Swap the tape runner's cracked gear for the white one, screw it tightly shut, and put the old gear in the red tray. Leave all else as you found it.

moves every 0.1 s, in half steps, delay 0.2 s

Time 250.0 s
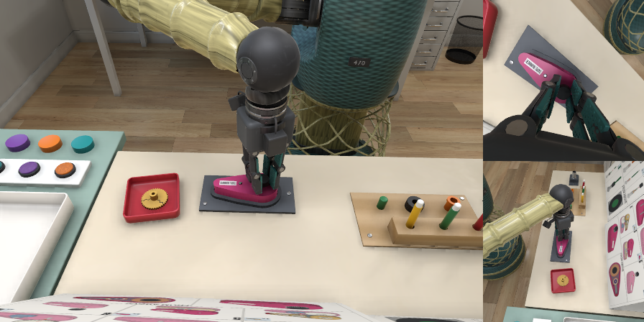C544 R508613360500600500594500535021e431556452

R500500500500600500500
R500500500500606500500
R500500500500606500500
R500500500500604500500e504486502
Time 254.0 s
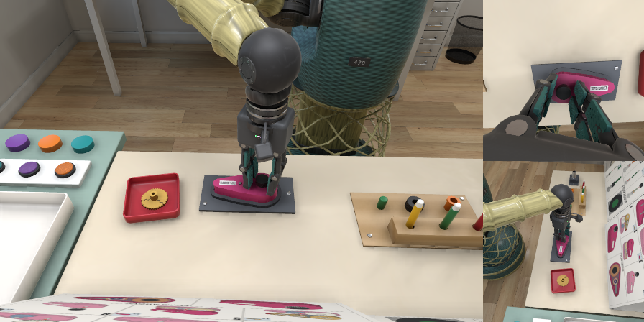C544 R508613359499600500404499528033e440532456

R500500500499394498500
R501500502500394500500
R501500502500394500500
R502500499500396500500e488532495
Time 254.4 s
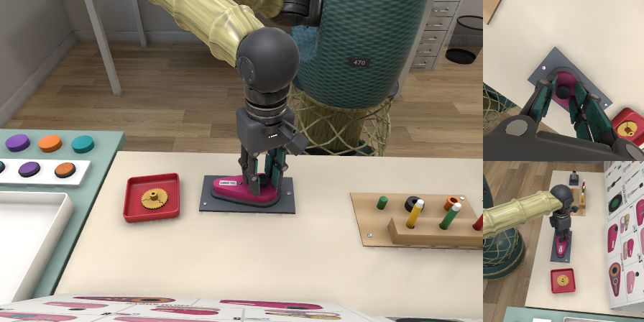C544 R507613360500600500413500450033e437538455

R500498500500396500500
R500500500500394500500
R501500502500394500500
R503500500500394500500
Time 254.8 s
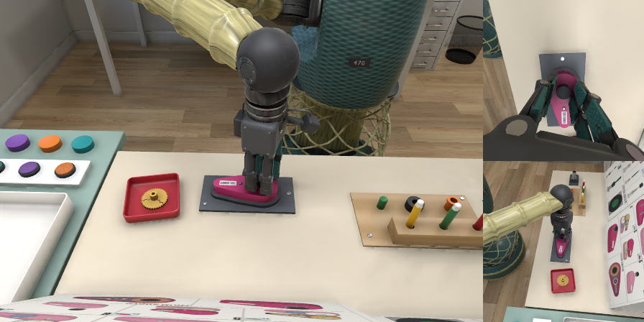C544 R507613359500600500474500403033e435544454

R503500500500396500500
R501500502500396500500
R500498500500394500500
R502498499500394500500e493524495
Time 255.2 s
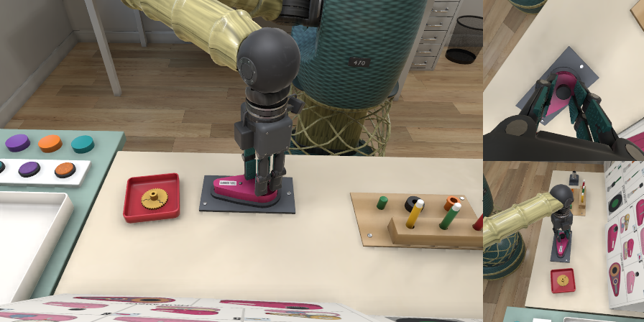C544 R508613360500600500550500414033e433548454

R500500500500394500500
R501500502500394500500
R501500502500396500500
R501500502500398500500
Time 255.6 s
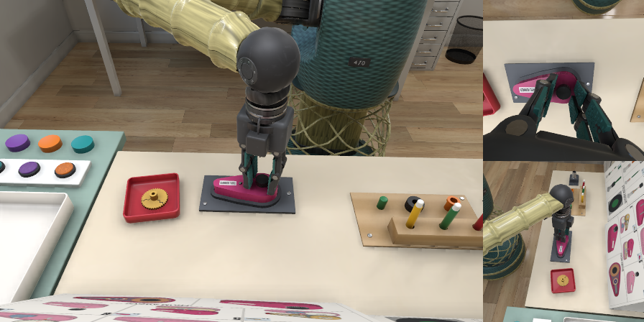C544 R508613360500600500597500476033e432553453

R500500500500430500500
R500500500500472500500
hold
R503498500
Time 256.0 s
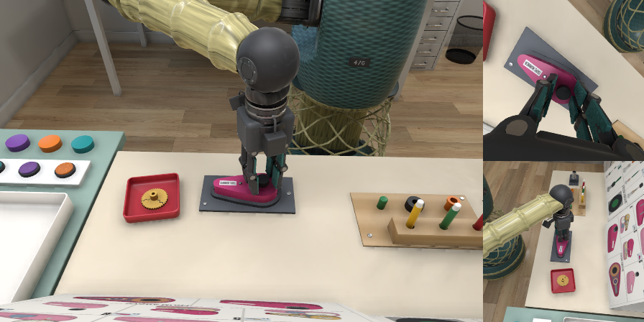C544 R507613360500600500594500535033e431556452

hold
hold
R500500500500500500467
hold
hold
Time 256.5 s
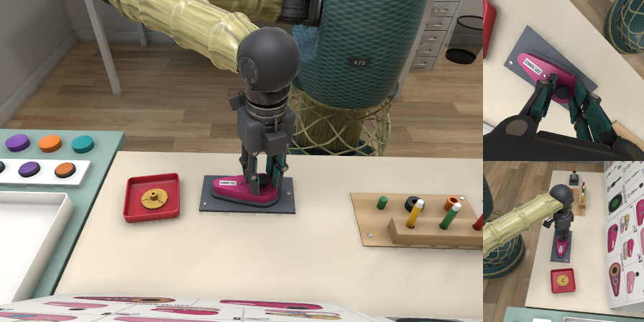C544 R508613360500600500594500535033e431556452

hold
R503498500500516500500
R503498500500556500500e501494502
R500500500500590500500
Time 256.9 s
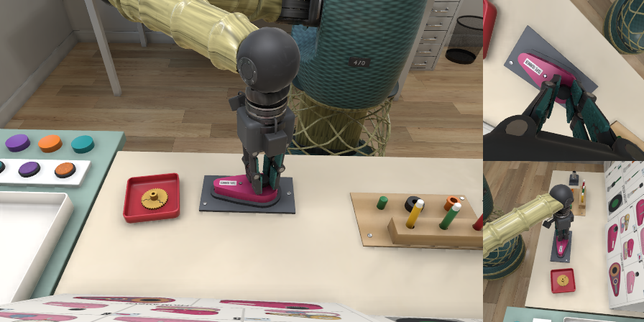C544 R508613360500600500594500534021e431556452

R500500500500604500500
R500500500500606500500
R500500500500606500500e504486502
R500500500500606500500
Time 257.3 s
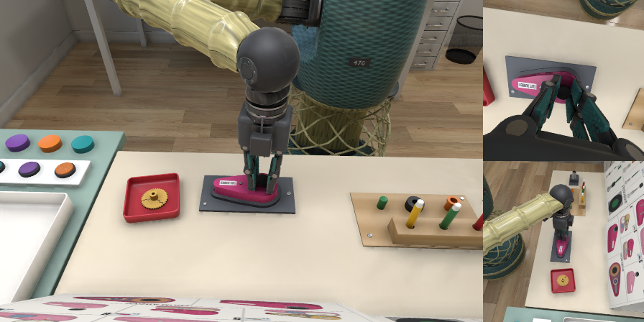C544 R508613360500600500595500469021e432553453

R500500500500606500500
R500500500500604500500
R500500500501604502500
R500500500501604502500e507482502
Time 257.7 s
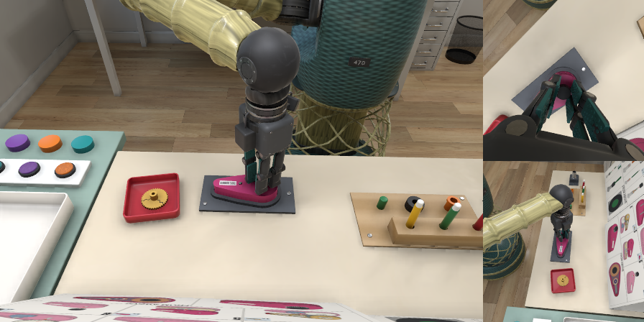C544 R508613360500600500545500411021e433549454

R500500500500606500500
R500500500500606500500
R500500500500606500500
R500500500500606500500
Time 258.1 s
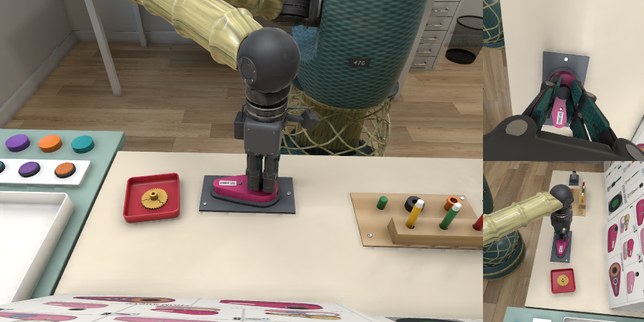C544 R508613359500600500468500405021e434545454

R501500502500606500500
R501500502500606500500e510478502
R500500500500606500500
R500500500502604499500
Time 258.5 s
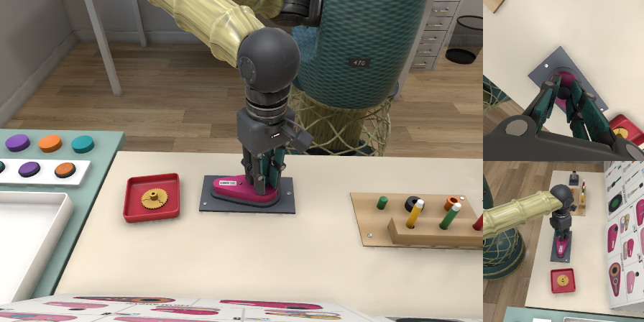C544 R508613359500600499410500456021e437539455

R500500500502604499500
R500500500500604500500
R500500500500606500500
R500500500500606500500
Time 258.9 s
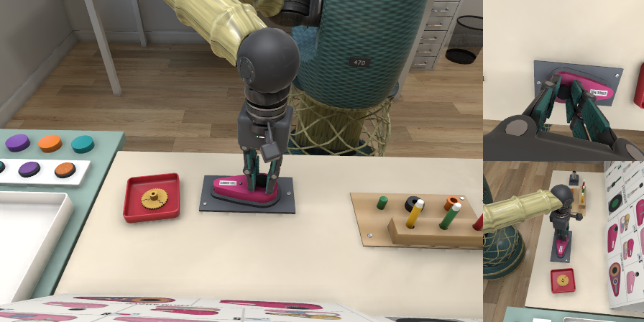C544 R508613359500600500406500533021e439533456

R500500500501606502500e521468503
R500500500501606502500
R500500500500610500500
R500500500500612500500
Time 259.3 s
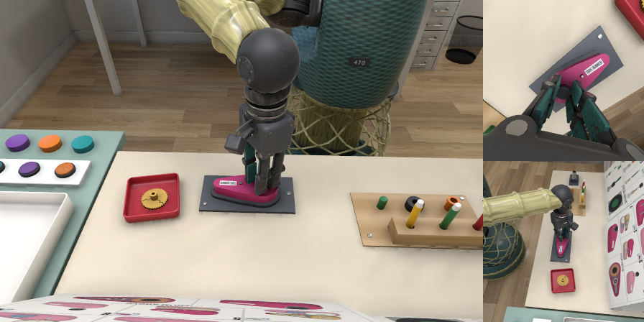C544 R508613359500600500456500590021e444526457

R500502500501608502500
R500500500501590502500
R498500501501568502500e520476502
R498500501500546500500
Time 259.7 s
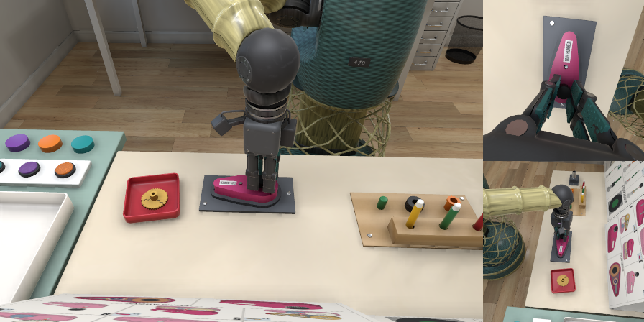C544 R508613359500600500532500595022e450518458

R500500500500532500500
R500500500501518502500
hold
hold
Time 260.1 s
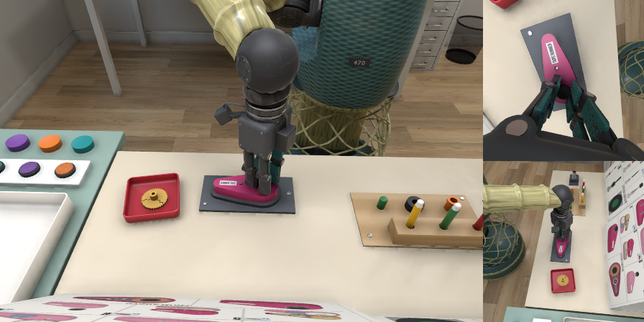C544 R508613359500600500559500581021e453514458

R498500501500502500515
hold
R500500500
hold
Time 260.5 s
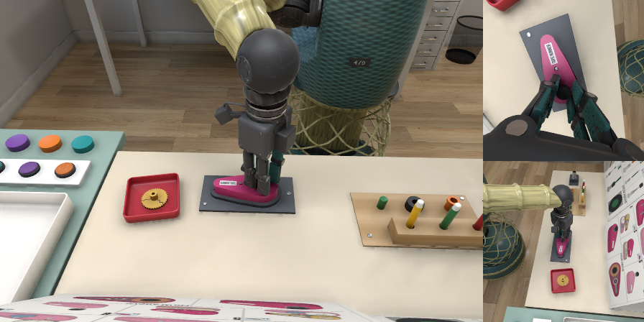C544 R507613360500600500560500580033e453514458

R502496499
R500482500
R501464502500500500540
R502442506500500500540
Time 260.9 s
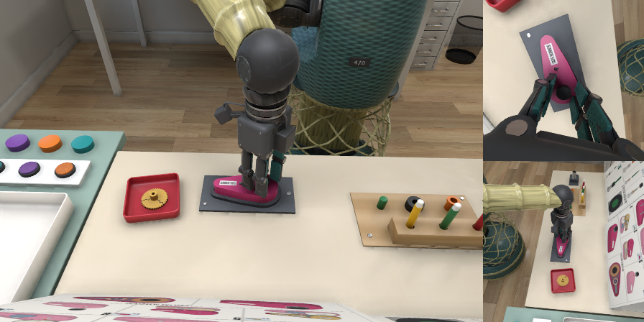C544 R507613359500600500560500580036e453514458

R505428512500500500540
R505418525500500500540
R506418535500500500533
R508430543
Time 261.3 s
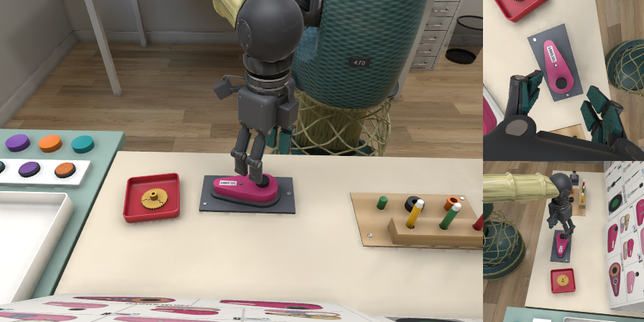C544 R508600361500600500560500580082e454510462

R509450545
R508472538
R506486526e491498518
R503496513
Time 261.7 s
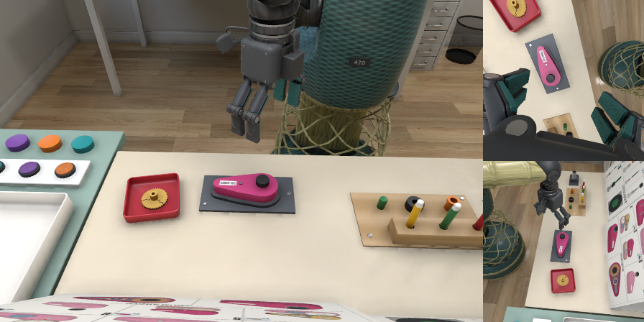C544 R509586371500600499560500580112e453504473

R501500504
hold
hold
hold
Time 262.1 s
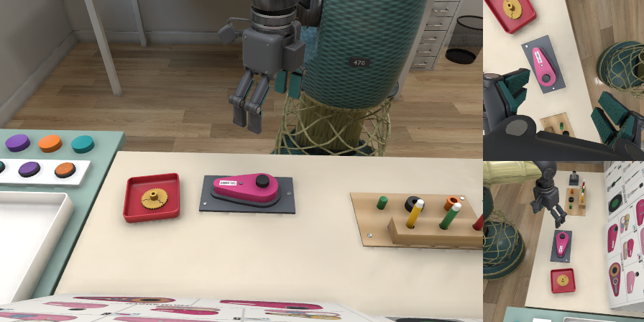C544 R510585373500600500560500580112e451504475

hold
hold
hold
hold
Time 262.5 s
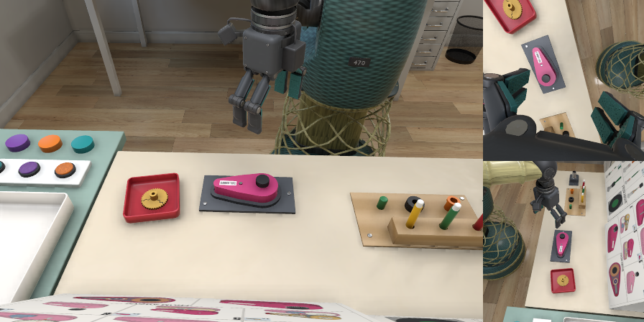C544 R510585373500600500560500580112e451504475

hold
hold
hold
hold
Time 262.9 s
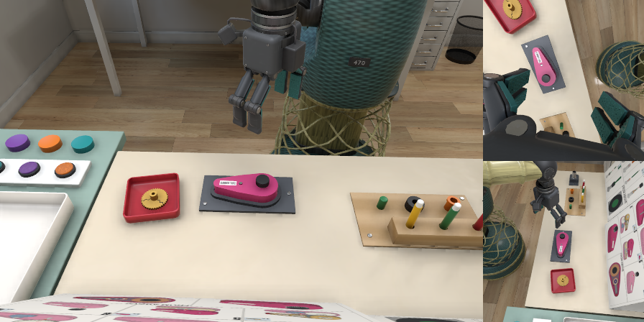C544 R510585373500600500560500580112e451504475

done
